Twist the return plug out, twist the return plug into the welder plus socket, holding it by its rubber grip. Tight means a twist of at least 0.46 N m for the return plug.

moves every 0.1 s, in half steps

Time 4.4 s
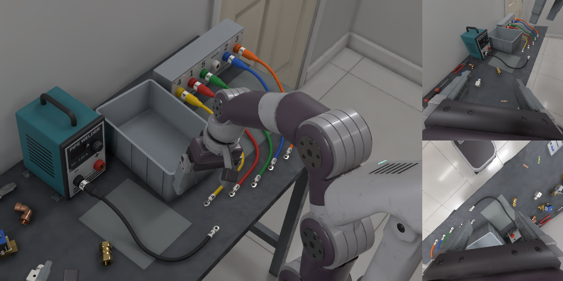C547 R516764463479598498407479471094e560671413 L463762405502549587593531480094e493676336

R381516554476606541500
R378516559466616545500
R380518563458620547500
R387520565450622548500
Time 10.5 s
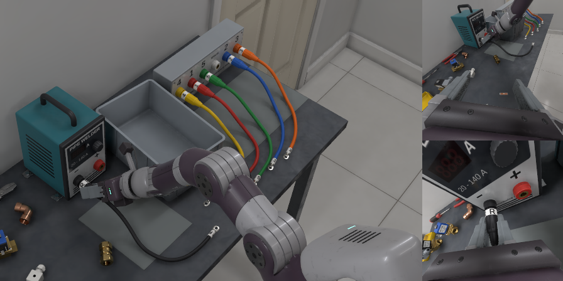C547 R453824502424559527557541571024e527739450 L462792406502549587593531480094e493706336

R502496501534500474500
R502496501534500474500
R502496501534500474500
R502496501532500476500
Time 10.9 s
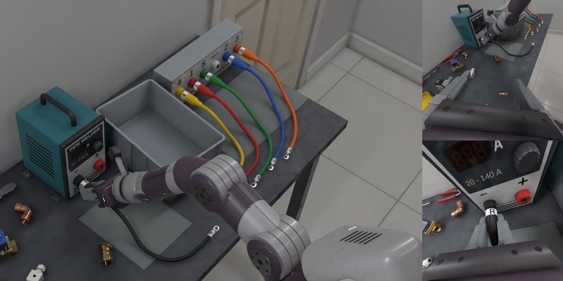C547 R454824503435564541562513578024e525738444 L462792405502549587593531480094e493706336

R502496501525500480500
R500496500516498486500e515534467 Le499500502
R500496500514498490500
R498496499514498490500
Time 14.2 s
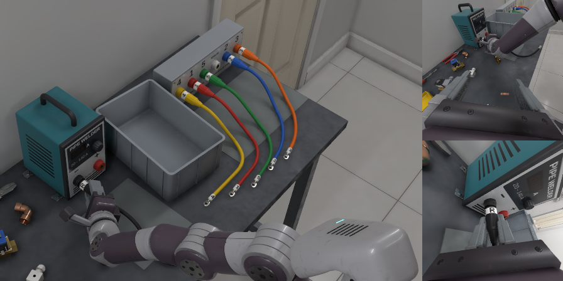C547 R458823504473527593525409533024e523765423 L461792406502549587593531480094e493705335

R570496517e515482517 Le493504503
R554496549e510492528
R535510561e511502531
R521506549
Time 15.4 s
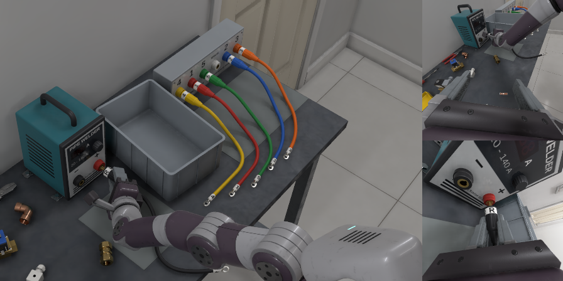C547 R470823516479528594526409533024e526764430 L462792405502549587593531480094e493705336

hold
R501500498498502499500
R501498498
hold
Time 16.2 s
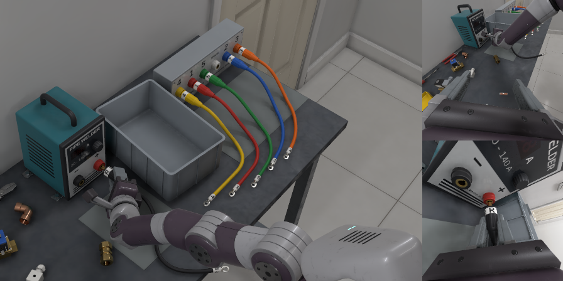C547 R470823517481530594527410534024e525763430 L462792405502549587593531480094e493705336

R492496505
R490496508
R489498510
R489498510
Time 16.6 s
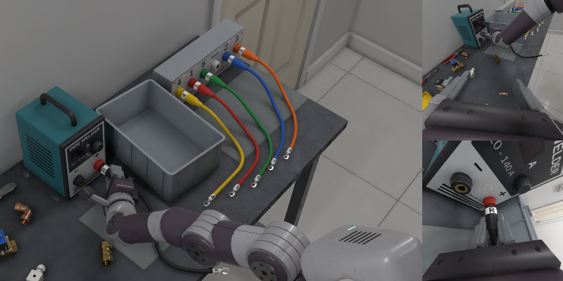C547 R468823518481530594527410534024e524764431 L462792405502549587593531480094e493705336

R491498506
R497498505
hold
R497498505
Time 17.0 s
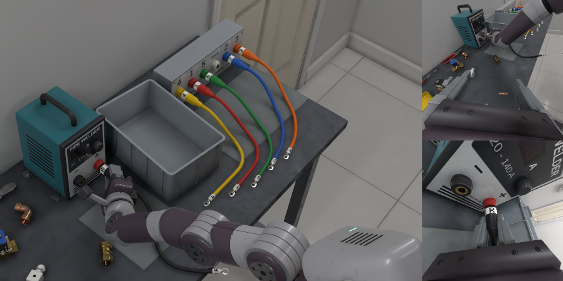C547 R468823518481530594527410534024e523764432 L463792405502549587593531480094e493705336

hold
R497498505499498502500
R497498501488498511500
R497498498478498519500
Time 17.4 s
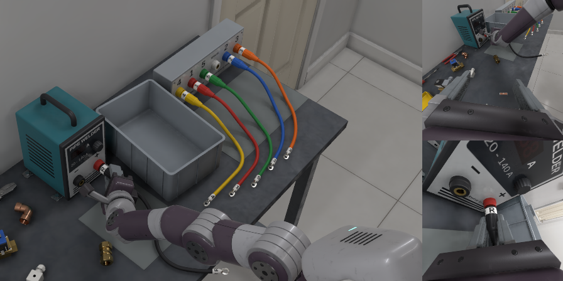C547 R467823518479535591531414540024e524763432 L462792405502549587593531480094e493705336

R497498498473498523500
R497498498472498525500
R497498498470498524500
R497498498472498525500
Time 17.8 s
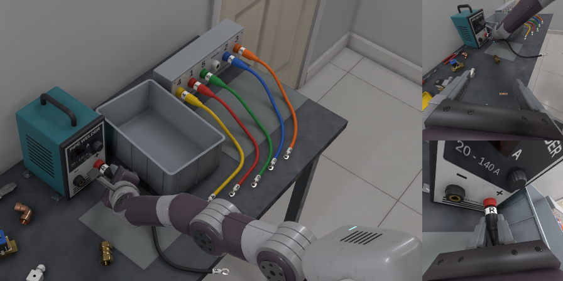C547 R467824518472550582545431557024e527757433 L462792405502549587593531480094e493705336

R497498498473498523500
R497498498473500523500
R495498497472500525500
R495498497470498524500
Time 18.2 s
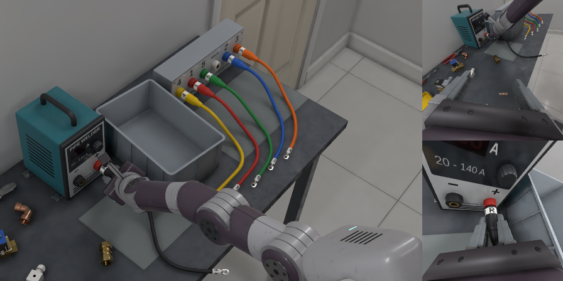C547 R467824517462561570555454570024e530752436 L463792405502549587593531480094e493705336

R495498497470498524500
R495496497472500525500
R495496497473500523500
R495496497473498523500
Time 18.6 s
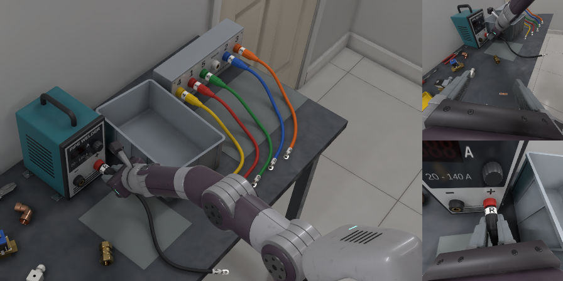C547 R466824517451567556561480577024e531747440 L463792406502549587593531480094e493705336

R496496495470498524500
R496496495470500524500
R496496495472500525500
R495496497474500521513
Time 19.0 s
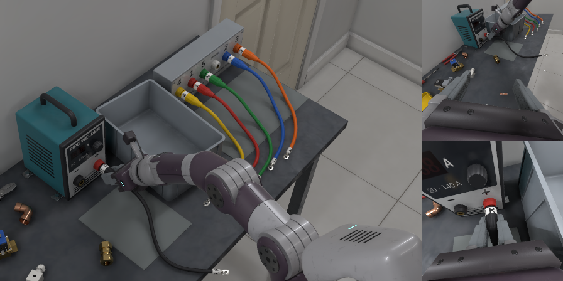C547 R466824516440568541562507578029e533743447 L462792406502549587593531480094e493705336

R497496498484500514500
R501500498494500506500
hold
R502498497501500498500
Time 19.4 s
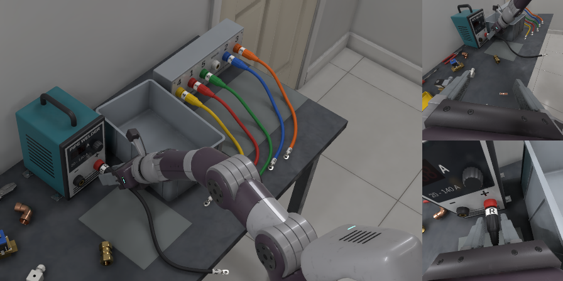C547 R465824516437568538561514578037e533742449 L462792405502549587593531480094e493705336

R500498500511500490500
R499498502520500484500
R501496503525500480500
R502496501527500480500
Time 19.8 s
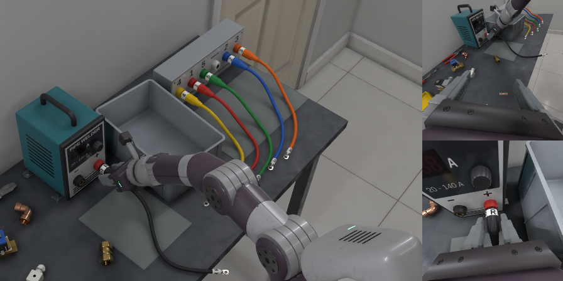C547 R465824517445568548562495579037e532743446 L462792406502549587593531480094e493705336

R504496500527500480500
R503498499527500480500
R502498501527502480500
R502498501525502480500
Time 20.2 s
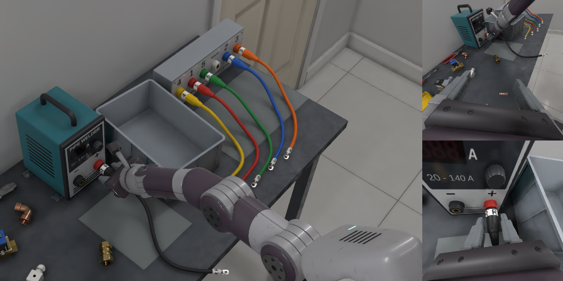C547 R465824517455565561559470575037e531748440 L462792405502549587593531480094e493705336

R503498499516500486500
hold
hold
R501498498499500502464
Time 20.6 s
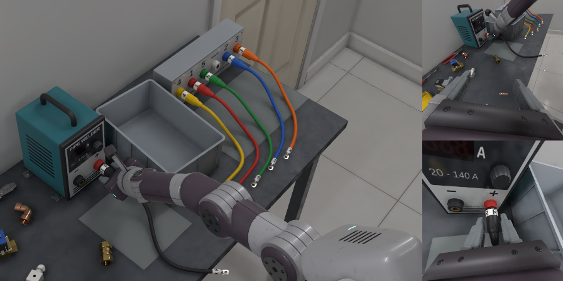C547 R466824518457564564558465574036e531749438 L462792405502549587593531480094e493705336

hold
R501498498500500500500
hold
R501498498499500502500
R498498499489500510500
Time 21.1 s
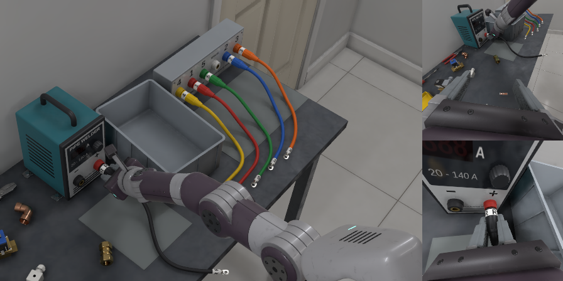C547 R466824518457564564558465574024e531749438 L462792405502549587593531480094e493705336

R497500498479500517500
R497498498474500521500
R497498498474500521500
R497498498474500521500
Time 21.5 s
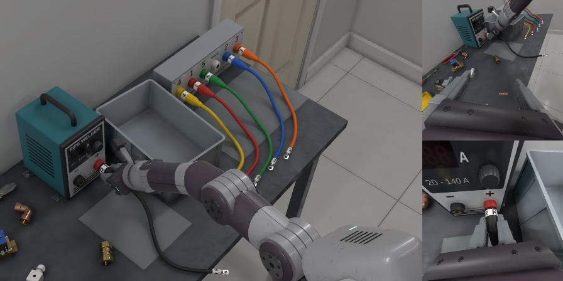C547 R465824517449567553561486578024e531745443 L463792406502549587593531480094e493705336

R495498497471500522500
R495498497470500524500
R498500496474500521500
R500500496483500515500
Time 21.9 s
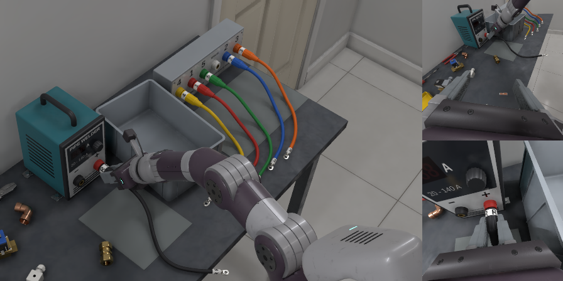C547 R465824517439568540562509578024e532742449 L463792406502549587593531480094e493705336

R502500494
hold
hold
R500500496491500506500
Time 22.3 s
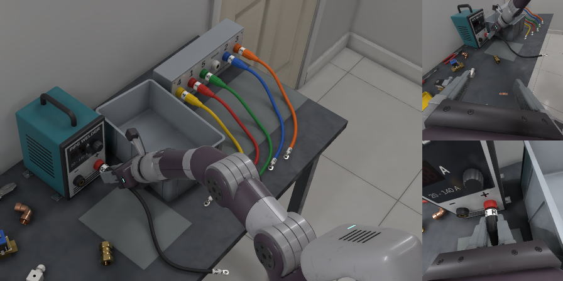C547 R465824517437568538561513578024e533742450 L462792406502549587593531480094e493705336

R498500496486500510500
R497498498489500510500
hold
hold
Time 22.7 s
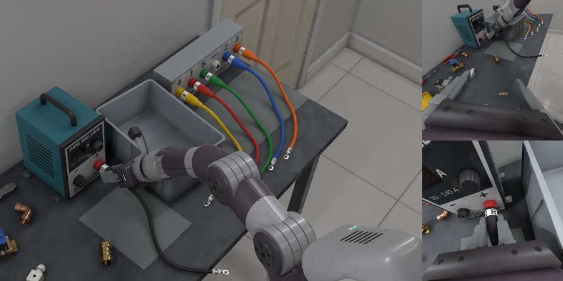C547 R465824517434567535561519577024e533742451 L463792405502549587593531480094e493705336

R498498499496500502518
hold
hold
hold
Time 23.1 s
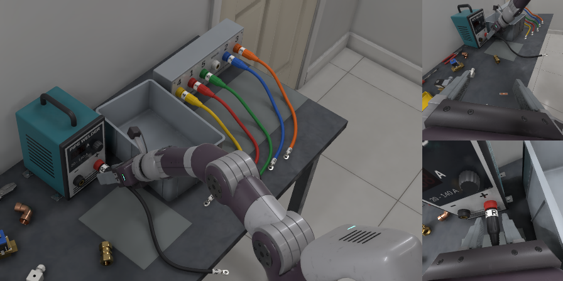C547 R464824517434567534561521577042e533742452 L462792406502549587593531480094e493705336

R505494496500500500508
R518482488505500496500
R533466479510500492510
R545450467515500488500
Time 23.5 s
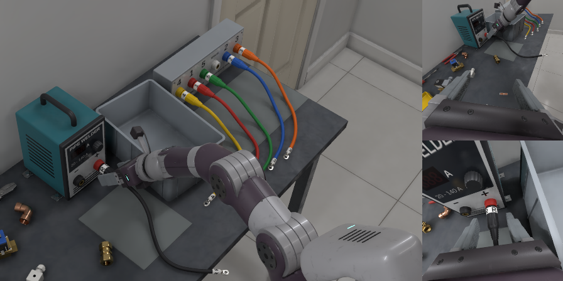C547 R468821515436567537561517577060e535738449 L462792406502549587593531480094e493705336

R550440456520500484510
R550434449521500483500
R545440448517500485500
R527464465511500490500
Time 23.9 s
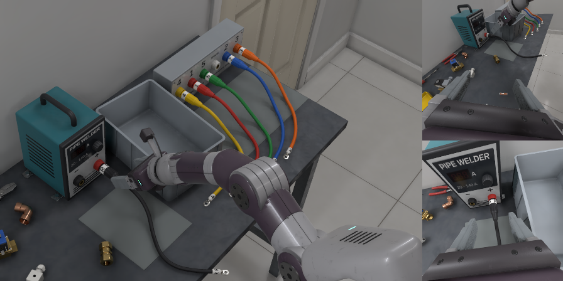C547 R478808505443568546562499578070e543726434 L463792405502549587593531480094e493705336

R510488488
hold
hold
hold
